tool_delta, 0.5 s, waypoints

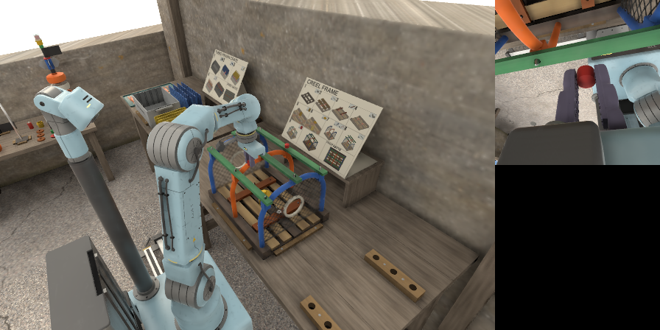R -42 598 832, 0 100 0, 55 0 -83, 16. Base. Camera 950, -5 60 80, 100 8 0

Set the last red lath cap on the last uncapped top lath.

R481421542501500501484 B500500500
